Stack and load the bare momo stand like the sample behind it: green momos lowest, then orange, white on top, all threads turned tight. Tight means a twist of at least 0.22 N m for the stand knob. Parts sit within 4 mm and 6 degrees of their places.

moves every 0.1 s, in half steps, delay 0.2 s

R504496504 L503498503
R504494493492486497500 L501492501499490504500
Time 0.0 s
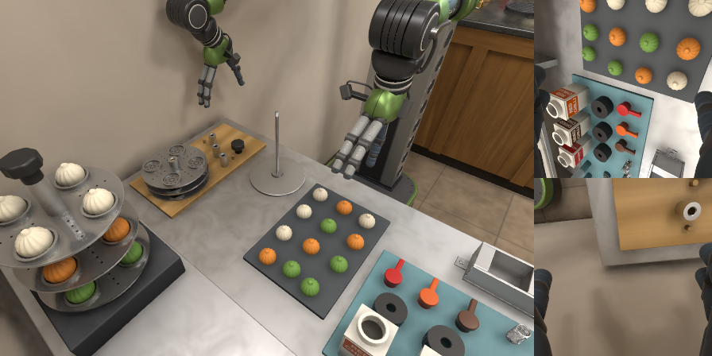C544 R463611450500600500435500424126t500425646i512574647m488574647e508525496 L538599355469588464557548567126t500575645i512426647m488426647e602536430

R508492477476464493500 L500482500494474511500
R513488465466444489500 L501474499494462517500
R518484462462434487500 L504470501494454520500
R522478463462430487500 L508468503496452521500
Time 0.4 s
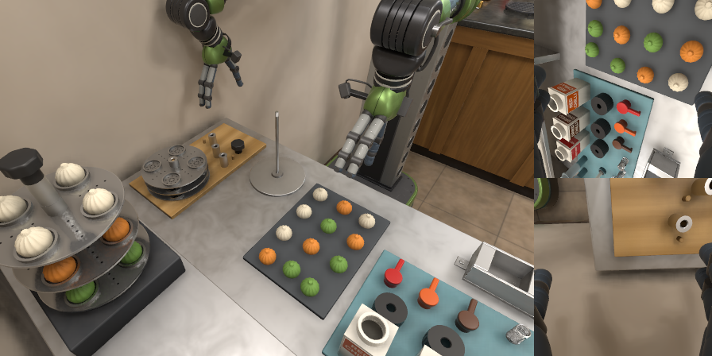C544 R463611448503600493445495417126t500425646i512574647m488574647e508526497 L538597354469586460549551571126t500575645i512426647m488426647e602537431

R527476467463428489500 L511470506500450520500
R530472473466426492500 L513472507503450520500
R532472481470424493500 L513474510504452518500
R534470489473422493500 L516478513507452518500
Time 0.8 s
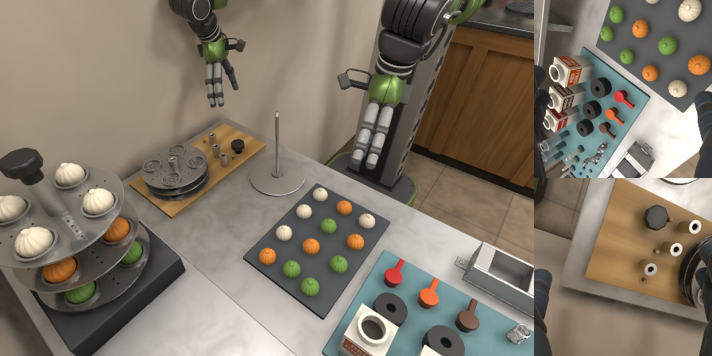C544 R467607440517595475482478404126t500425646i512574647m488574647e512531500 L539592355473582450521556580126t500575645i512426647m488426647e606542435

R535468496476422496500 L516478515510452518500
R535466501477422497500 L518480518511452517500
R535466510480420500500 L520482520514452517500
R534466517483420500500 L518484521516452515500
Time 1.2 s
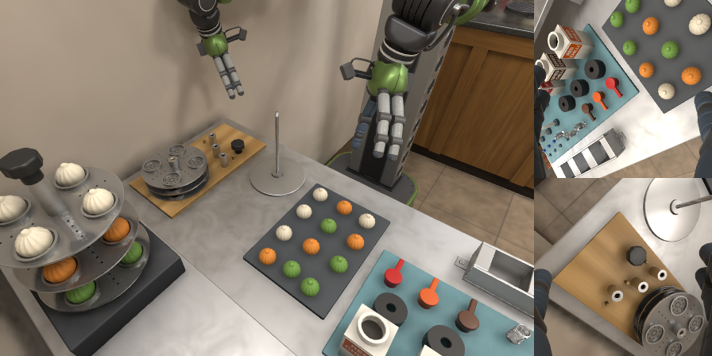C544 R472603438531590471519464409126t500425646i512574647m488574647e516536502 L541589356478582447495554584126t500575645i512426647m488426647e609545438

R531466523486420503500 L518488524518454515500
R528464528489420506500 L517490525520454514500
R527462532489420509500 L517492528523454514500
R524460538492420511500 L516492530526456511500
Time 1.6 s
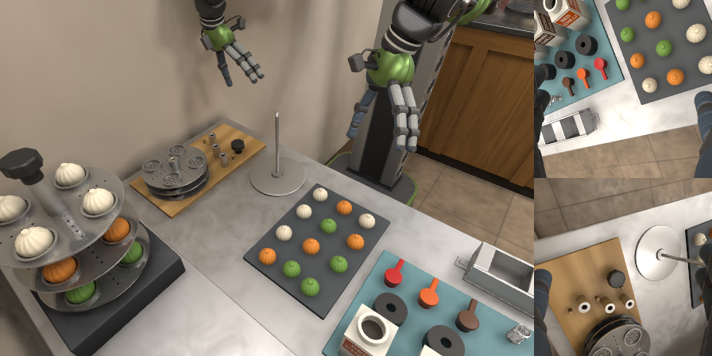C544 R478596441544588481562455436126t500425646i512574647m488574647e520541506 L544586360486585450463542582126t500575645i512426647m488426647e612547440

R521458544494420514500 L516492530527456513500
R517454548497420517500 L514494531528458511500
R516448552499420521500 L513494532530458510500
R516438558499422527500 L511494534531460508500
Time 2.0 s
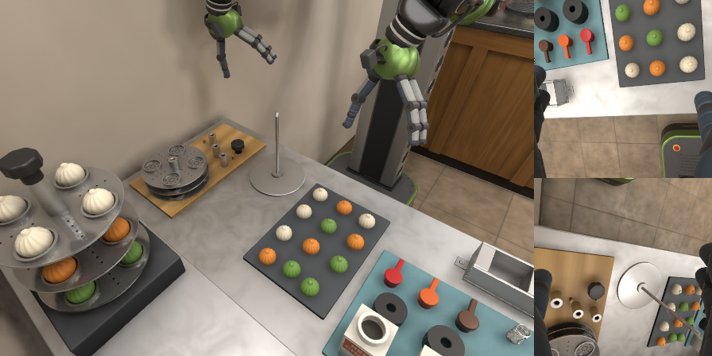C544 R482590447543590498587458474126t500425646i512574647m488574647e526546510 L547585365492591460439527574126t500575645i512426647m488426647e614548441

R514428565497424531500 L510496535534460508500
R519418569494436534500 L509496537534460508500
R523412571490450535500 L506494537535460507500
R521428558489468528500 L504494530528470506500
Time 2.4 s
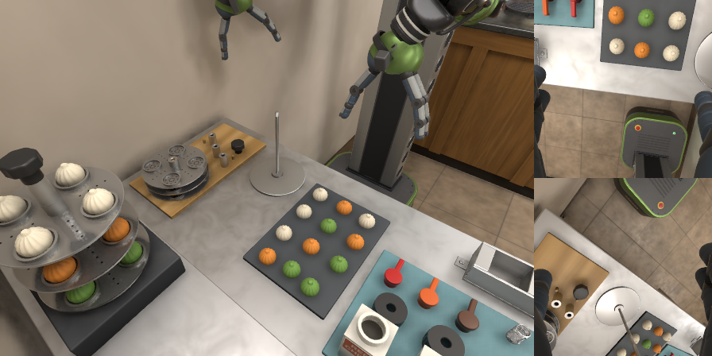C544 R484579457525596512595474517126t500425646i512574647m488574647e534552517 L549585370495597477421511561126t500575645i512426647m488426647e615549441

R513456535494482517500 L503494517517482503500
hold
hold
R500500500
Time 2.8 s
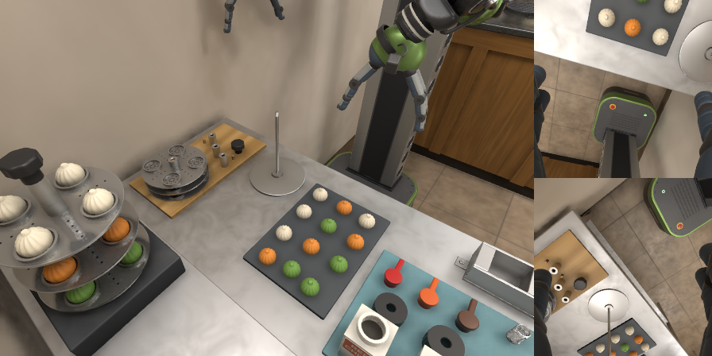C544 R487568466507599510593490536126t500425646i512574647m488574647e542556526 L550584375495599491412500548126t500575645i512426647m488426647e616549441

R501500501
hold
hold
R504498504 L503496506
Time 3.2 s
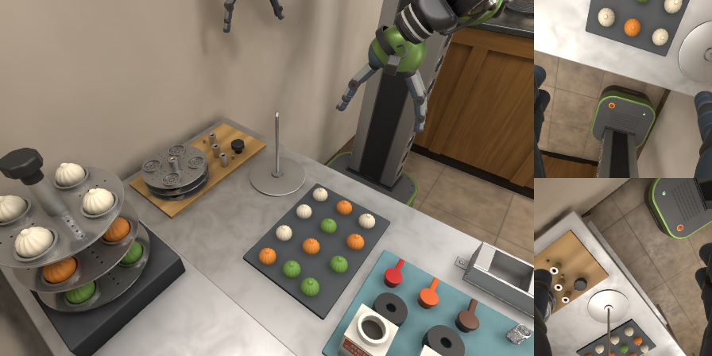C544 R486568465507599511593489536126t500425646i512574647m488574647e542556526 L549584375495600491412500547126t500575645i512426647m488426647e616549441

R504498504 L503496506
R504498504 L503498506
hold
hold
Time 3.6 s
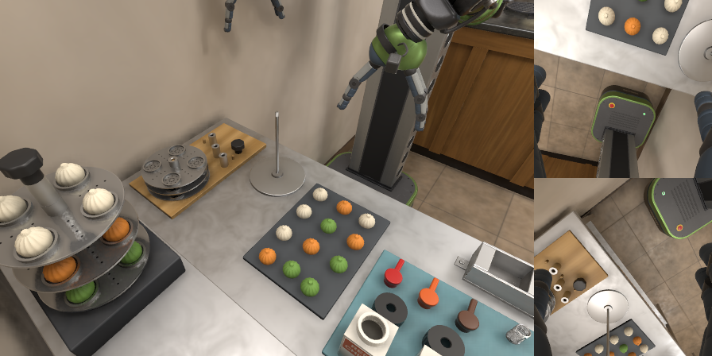C544 R487568466507599511593489536126t500425646i512574647m488574647e542556526 L550584376495599491412500547126t500575645i512426647m488426647e616549441

hold
B501501499
L501498501 B507505497
B517510493
B527516488
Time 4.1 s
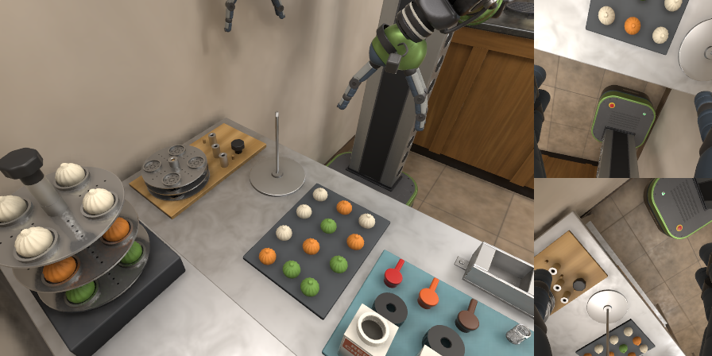C544 R487568466507599511593489536126t500425646i512574647m488574647e542556526 L550584376495599491412500547126t500575645i512426647m488426647e617549441

B535522484
B541526481
B546529479
B549531478
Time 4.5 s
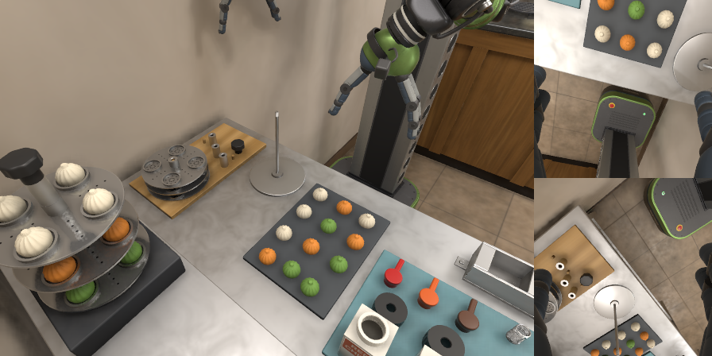C544 R483568459507599510594490533126t500425646i512574647m488574647e540556516 L543583367495599491414500550126t500575645i512426647m488426647e611549428

R503498506 B550531477
B549530478
B546528479
B541525481
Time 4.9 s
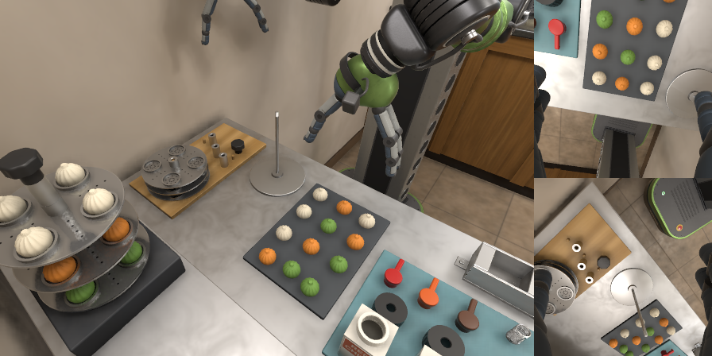C544 R474568442508599510596489527126t500425646i512574647m488574647e535556496 L528584345494600492417500556126t500575645i512426647m488426647e601549404

B534521484
B525516489
B516510493
B507504497
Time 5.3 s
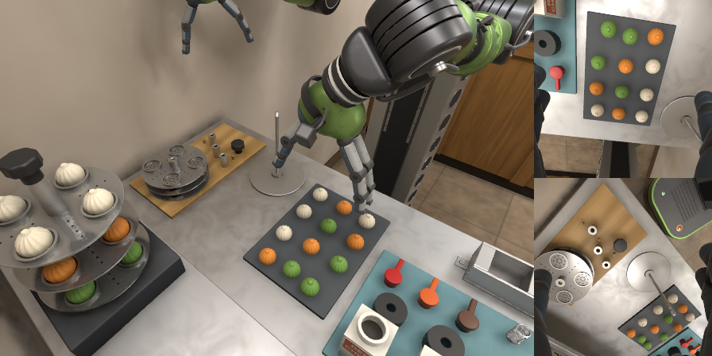C544 R466568428509599510597489521126t500425646i512574647m488574647e530556480 L514584329494600492421500561126t500575645i512426647m488426647e590549384

hold
hold
hold
hold
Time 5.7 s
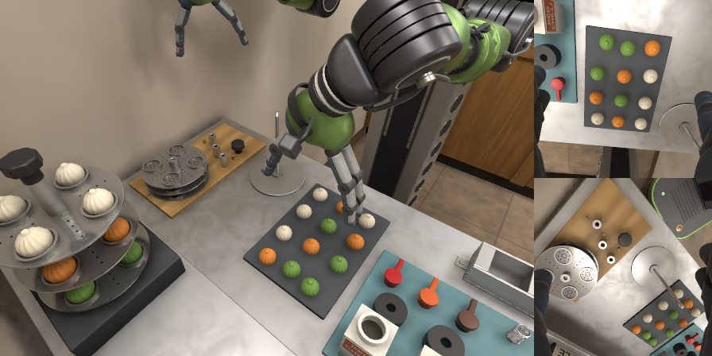C544 R464568426509599510597489520126t500425646i512574647m488574647e529557476 L511584326494600492421500562126t500575645i512426647m488426647e588549380

hold
hold
hold
hold
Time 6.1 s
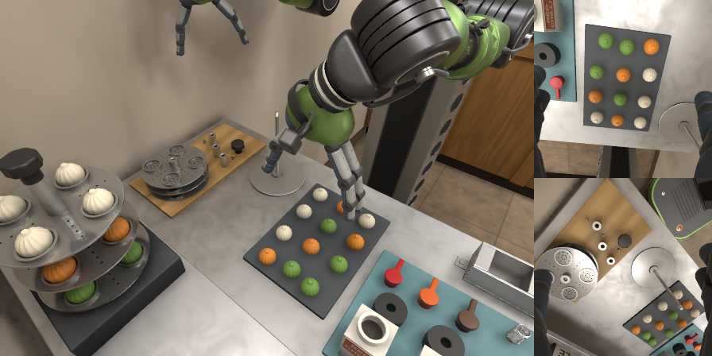C544 R464568426509599510597489520126t500425646i512574647m488574647e529556476 L511584326494599492421500562126t500575645i512426647m488426647e587549379

hold
hold
hold
hold
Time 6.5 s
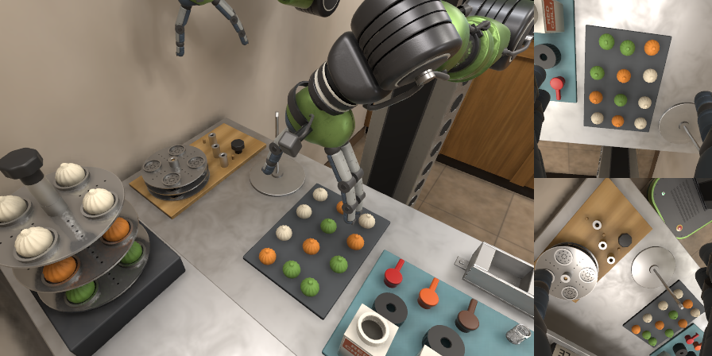C544 R464568426509599510597489520126t500425646i512574647m488574647e529556476 L511584326494599492421500562126t500575645i512426647m488426647e588549379

R501502501 L501502501
R501514501e499516499 L501514501e499514499
R503532503e499534499 L503532503e499532499
R503550503e499548499 L503550503e499548499
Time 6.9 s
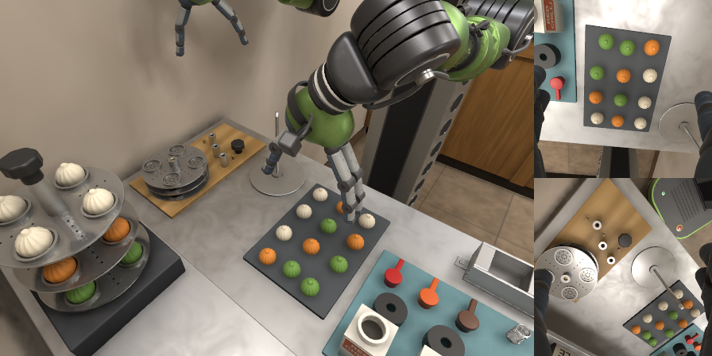C544 R464568426509599510597489520126t500425646i512574647m488574647e529556476 L511584326494599492421500562126t500575645i512426647m488426647e587549379

R501560501e500554500 L501560501e499552499
R501562501e501554501 L501560501e499552499
R501554501e499552499 L501552501e499552499
R501538501e494548494 L501536501e496548496
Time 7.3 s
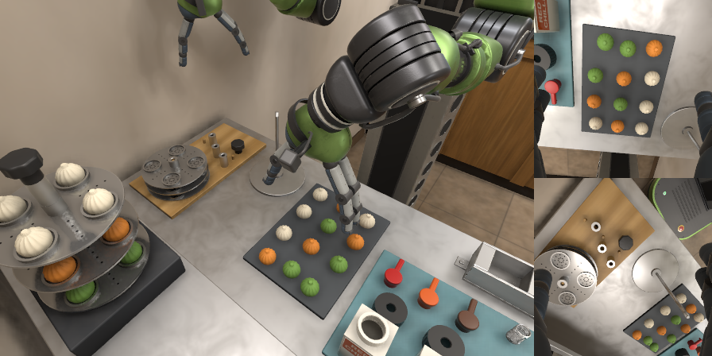C544 R464576426509599510597489520126t500425646i512574647m488574647e529563477 L511592326494599492421500562126t500575645i512426647m488426647e588556379

hold
hold
hold
hold
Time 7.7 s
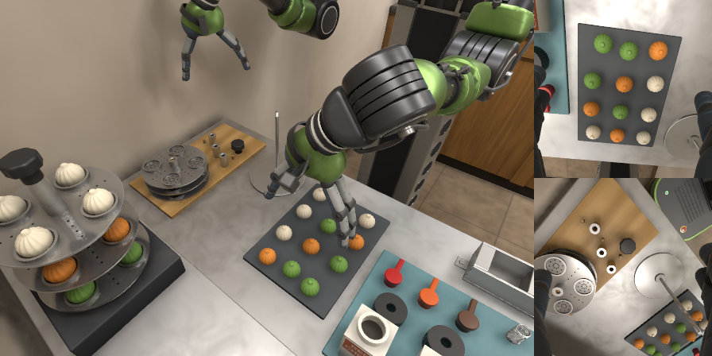C544 R464583426509599510597489520126t500425646i512574647m488574647e529572476 L511599326494600492421500562126t500575645i512426647m488426647e588564379

R486512483497500500500t500502500i500498500m500498500 L506522491500494500500t500497500i500503500m500503500
R469526463493500499500t500511500i500489500m500489500 L510544479501486499500t500489500i500511500m500511500
R446540441486500497500t500512500i500488500m500488500 L511564469503474497500t500488500i500512500m500512500
R433552425480500497500t500511500i500489500m500489500 L511570466506464497500t500489500i500511500m500511500
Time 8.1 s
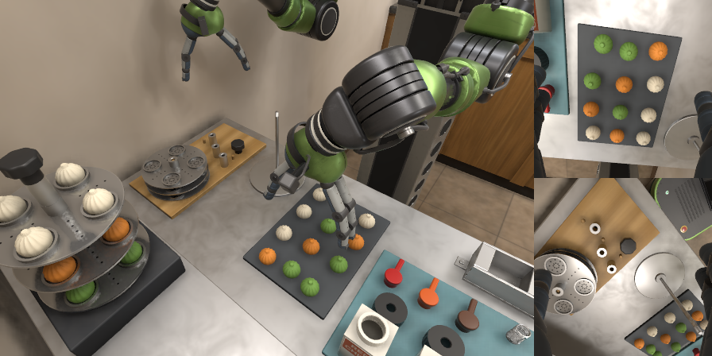C544 R463584426509599509597490520126t500425646i512573647m488573647e528572476 L511600326494599492421500561126t500575646i512427647m488427647e588565379

R425556417475500497500t500510499i500490499m500490499 L510574467506456497500t500489500i500511500m500511500
R423560415470500499500t500511500i500489500m500489500 L511574472508452497500t500489500i500511500m500511500
R425564417469502497500t500511500i500489500m500489500 L511576474507452499500t500489500i500511500m500511500
R429572421469502497500t500512500i500488500m500488500 L510574479507452499500t500489500i500511500m500511500
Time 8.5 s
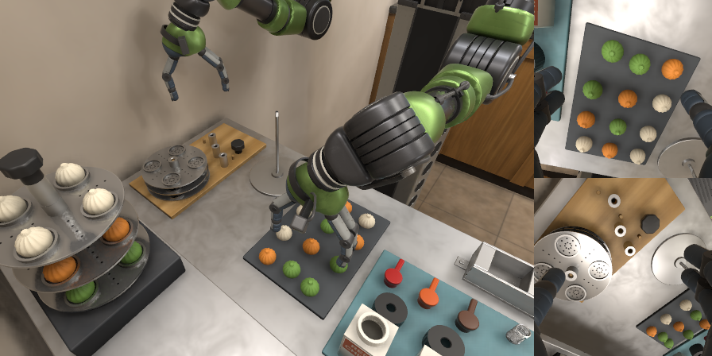C544 R453592414511599500597489521103t500439646i512559647m488559647e522569472 L512611320497600494411500545103t500561646i512441647m488441647e589565378

R435582430469502497500t500511500i500489500m500489500 L507572484504456499500t500489500i500511500m500511500
R445592439470500499500t500511500i500489500m500489500 L504562490504462499500t500489500i500511500m500511500
R462586459476502499500t500511500i500488500m500488500 L503542497503476500500t500489500i500511500m500511500
R479572479480502500500t500512500i500488500m500488500 Lt500488500i500512500m500512500
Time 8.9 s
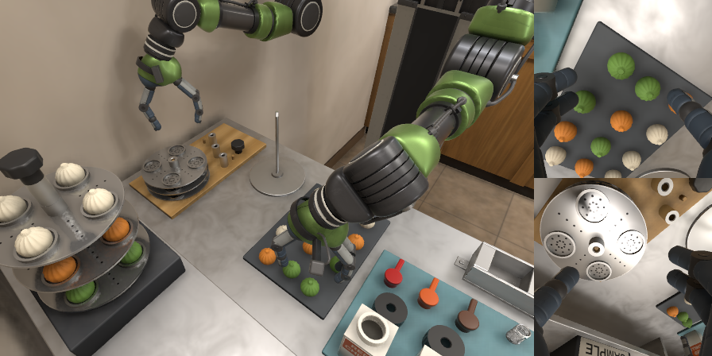C544 R440604399513598483597491522076t500453646i512546647m488546647e515565468 L514625316500600499402500518077t500547646i512454647m488454647e589565378

R493544493t500512500i500488500m500488500 L501504501500496500500t500497500i500502500m500502500
Rt500504499i500497499m500497499 Lt500497500i500503500m500503500
R501506501t500503500i500497500m500497500 Lt500498499i500502499m500502499
Rt500503500i500498500m500498500 Lt500493499i500505499m500505499
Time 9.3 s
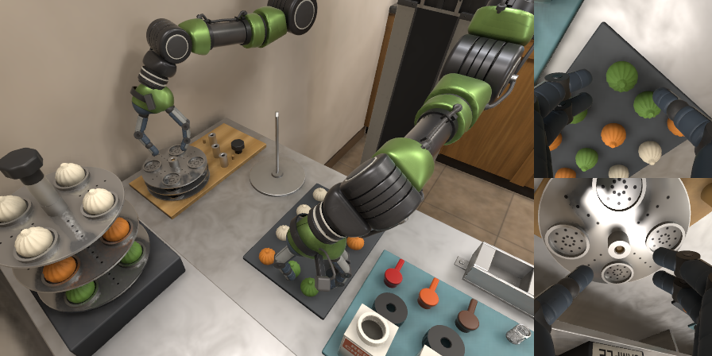C544 R435617394514595472597492522049t500466646i512533647m488533647e513564467 L514630315500600500400500508053t500535646i512465647m488465647e590565378

Rt500506499i500495499m500495499 Lt500498500i500501500m500501500
Rt500502500i500499500m500499500 Lt500496500i500503500m500503500
Rt500505499i500496499m500496499 Lt500501500i500501500m500501500
Rt500499501i500500501m500500501 Li500501500m500501500
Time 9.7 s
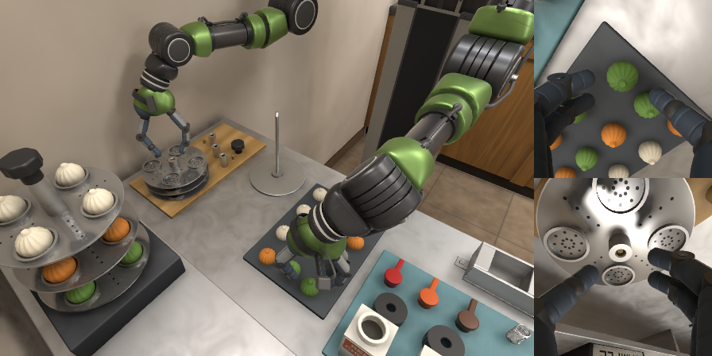C544 R435618393513595471597493522041t500471646i512529647m488529647e513564468 L514630315500600500400500508047t500532645i512468646m488468646e589565378

R500496500t500499500 L501498501
L500500500
hold
hold
hold
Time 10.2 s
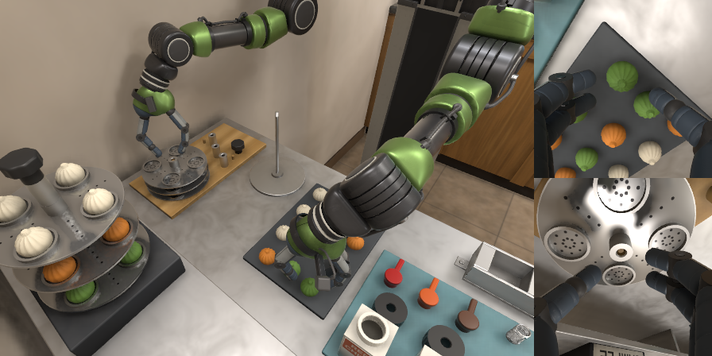C544 R435618393513595471597493522039t500472645i512528647m488528647e513564468 L514630315500600500400500508047t500532645i512468646m488468646e589565378

hold
R500526503t500508500i500491499m500491499
R500550503t500511500i500487499m500487499
R501550501t500511501i500487500m500487500
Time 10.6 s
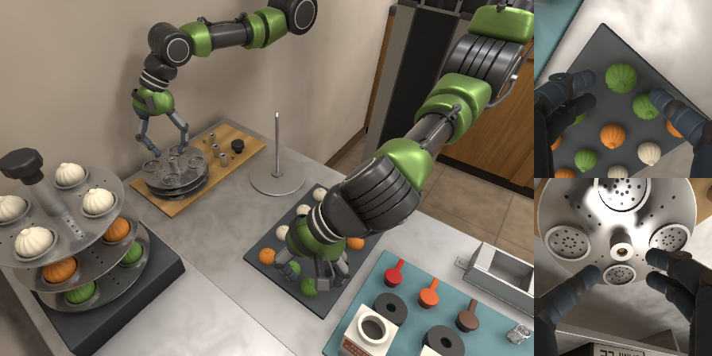C544 R434618393513595471597493522040t500471645i512528647m488528647e513564467 L514630315500600500400500508047t500532645i512468646m488468646e589564378

R501532501t500501500i500498500m500498500 L501498501
R501514501t500508497i500494498m500494498
Rt500516493i500488495m500489495
Rt500522490i500482493m500483493
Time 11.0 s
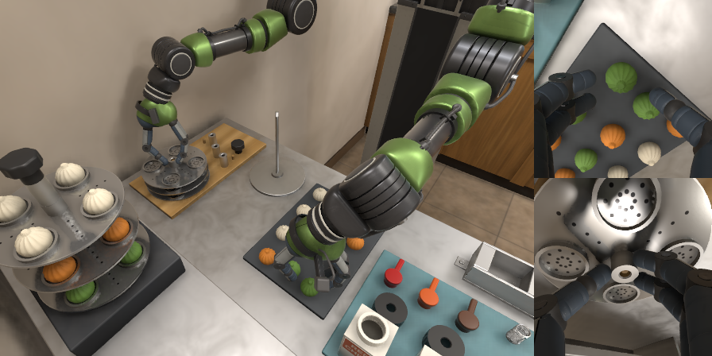C544 R434626393513595471597493522020t500480646i512518647m488517647e512564467 L514630315500600500400500508047t500532645i512468646m488468646e589565378

Rt500517493i500486495m500486495
R501494501507498499500t500512496i500489497m500490497
R501486499511498497500
R501466499511498497500m500489497
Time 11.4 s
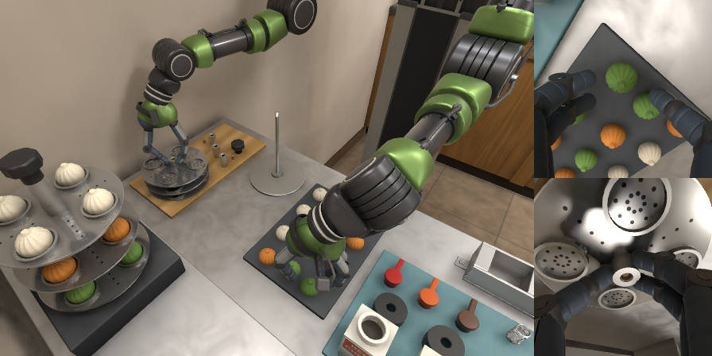C544 R434626393513595471597493522013t500485644i512515645m488515645e512564467 L514630315500600500400500508047t500532645i512468646m488468646e589565378

R504446504t500514494i500488495m500488495
R517422520t500512495i500489496m500489496
R530406538t500513495
R540402548t500515494i500488495m500487495
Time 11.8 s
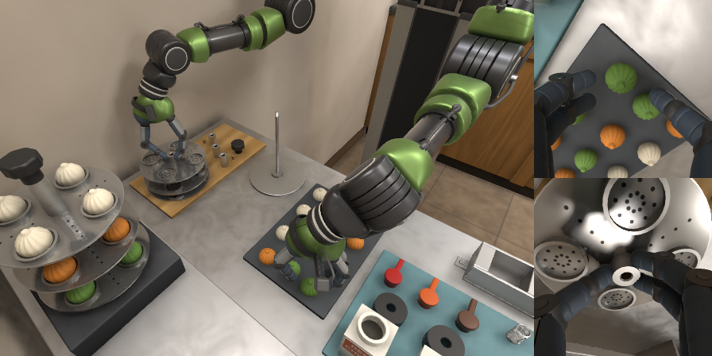C544 R435620393515596476597490523013t500485644i512515646m488515646e511562465 L513630315500600500400500508047t500532645i512468646m488468646e589565378

R540408548t500517492i500486494m500486494
R530438535t500518492i500485494m500485494
R516468518
hold
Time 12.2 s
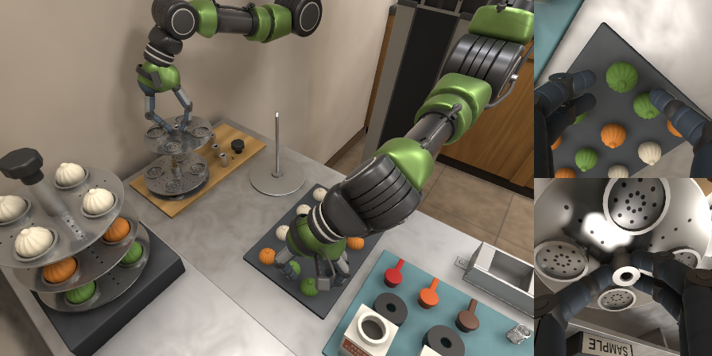C544 R441605401514596476597491522013t500485644i512515646m488515646e516566470 L514630315500600500400500508047t500532645i512468646m488468646e589565378

R501496501
hold
hold
R518472501
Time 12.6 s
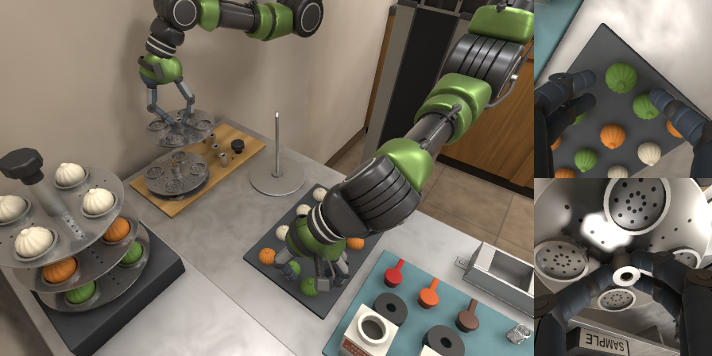C544 R442603402515596476597490523012t500485644i512515646m488515646e517567471 L513630315500600500400500508047t500532645i512468646m488468646e589564378

R540450500
R572438495
R599440494
R619450491
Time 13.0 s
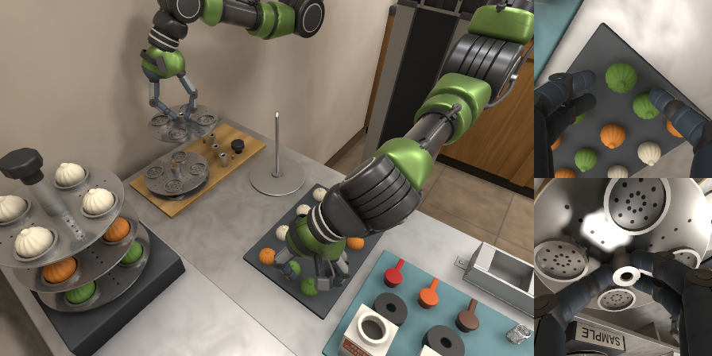C544 R445598402515596476597491523012t500485644i512515646m488515646e518567471 L514630315500600500400500508047t500532645i512468646m488468646e589565378

R627458491
R631466492501496499500
R633468491503492500500
R633472491503488500500
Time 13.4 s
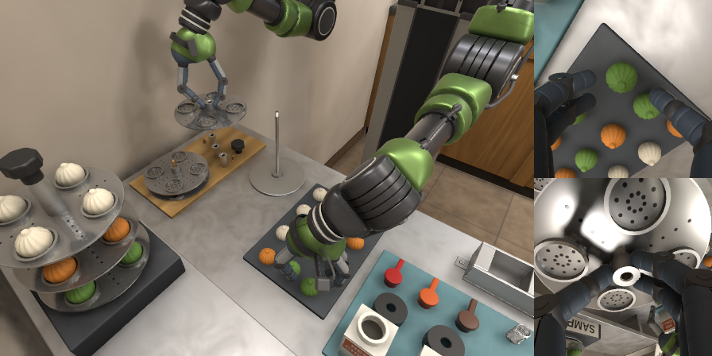C544 R465590400514596476597491523012t500485644i512515646m488515646e527571474 L514630315500600500400500508047t500532645i512468646m488468646e589565378

R630476491503488500500
R620486492501488499500
R603498493501490499500
R572510495501492499500
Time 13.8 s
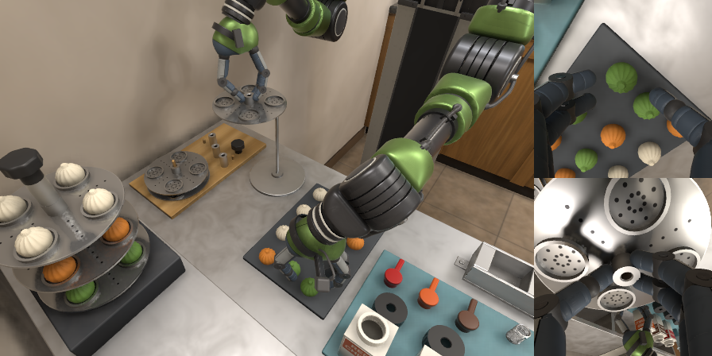C544 R487585397515597479596491528012t500485644i512515646m488515646e536573477 L514630315500600500400500508047t500532645i512468646m488468646e589564378

R544518498
R518520501
R507518501
R503516503
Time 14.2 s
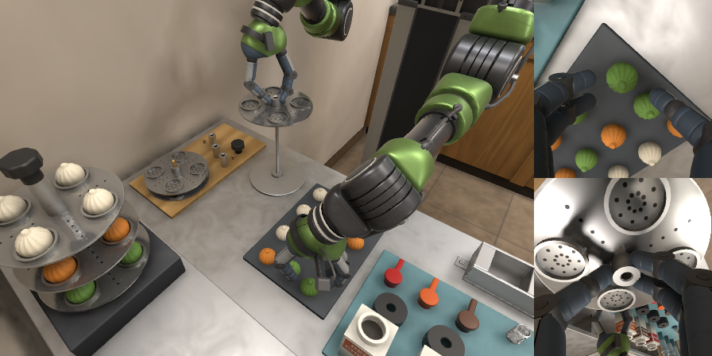C544 R499587396516597480594491532012t500485644i512515646m488515646e541574480 L514630315500600500400500508047t500532645i512468646m488468646e589564378

R501512501
R500512503t500516493m500484494
R500512503
hold
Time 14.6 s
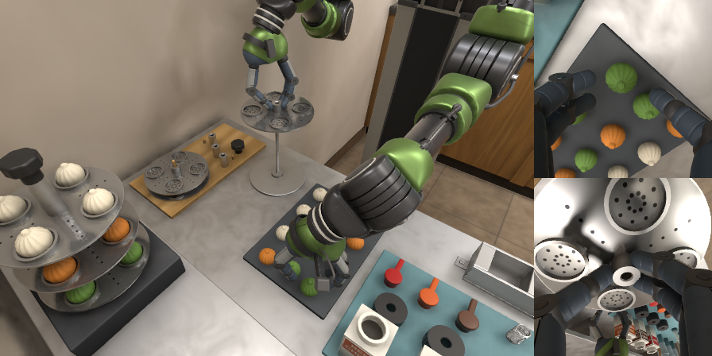C544 R500590396517597480594490532012t500485644i512515646m488515646e541575481 L514630315500600500400500508047t500532645i512468646m488468646e589564378

hold
hold
hold
R501526501 L503524503t500492500i500508500m500508500
R501556501500498500500 L503546503t500488500i500512500m500512500
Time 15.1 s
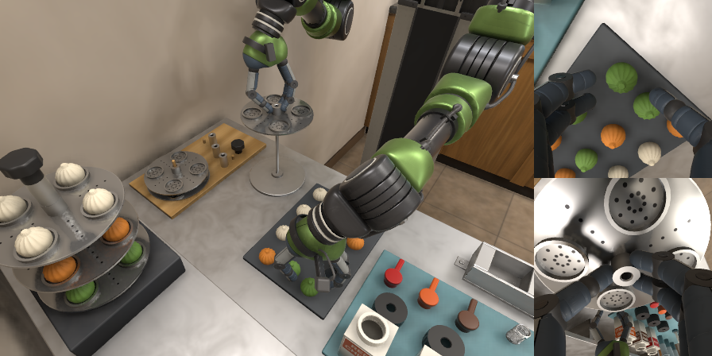C544 R499592396517597480594490532012t500485644i512514646m488515646e542575482 L514630315500600500400500508047t500532645i512468646m488468646e589564378

R501592501501498499500 L503550503t500488500i500512500m500512500
R500614503501498499500 L500534503t500498500i500502500m500502500
R500626503 Lt500495498i500504499m500504499
R501630504 Lt500493497i500505498m500506498
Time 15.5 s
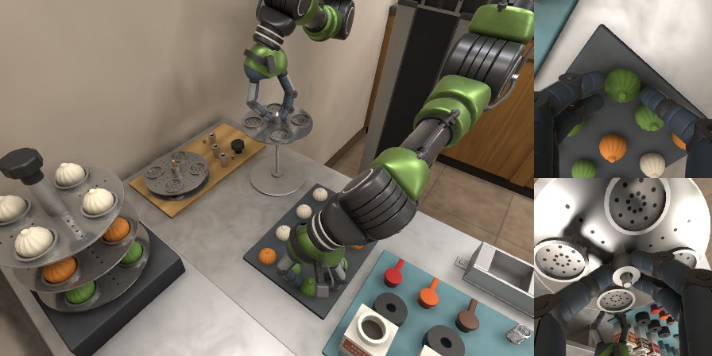C544 R499600396517597481594490533012t500485644i512514646m488515646e543575485 L514636315500600500400500508028t500523645i512478646m488478646e588564377

R501626501 L501498501t500492498
R500616503 L501490501
R501590501499500499500 L501478501
R500564503 L501462501
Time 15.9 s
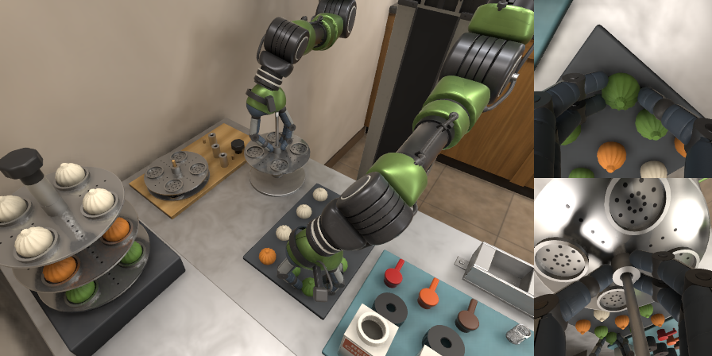C544 R499622396518597482594489533012t500485644i512514646m488515646e545576489 L514638315500600500400500508026t500521644i512479646m488478646e588564377

R503538503 L501446504
R503520503 L501436504
R503508503 L501450504
L501472501
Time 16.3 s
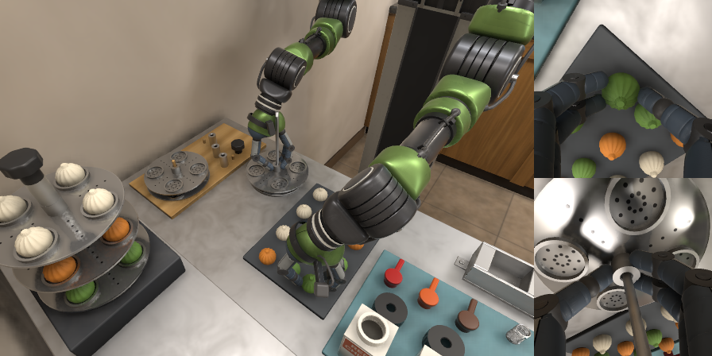C544 R499635396519596481593488533012t500485644i512514646m488515646e545576489 L514633315500600500400500508026t500521645i512479646m488478646e589564378

R500500503
hold
hold
Rm500484493
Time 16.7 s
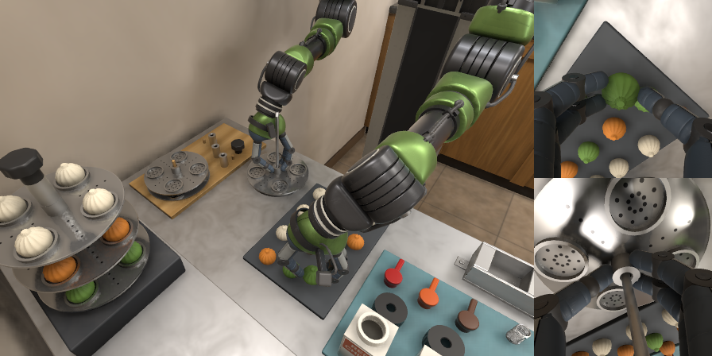C544 R500637396519596481594489533012t500485644i512514646m488515646e546576490 L514627315500600500400500508026t500521645i512479646m488478646e589565378

hold
Rt500512496i500489496m500487495 L501498507
Rt500504499i500496499m500496499 L502498533500508500500
Rt500499500i500501500m500501500 L505498566500516500500
R501496501t500498500i500502500m500502500 L506498599500524500500
Rt500497500i500503500m500503500 L508498617500530500500
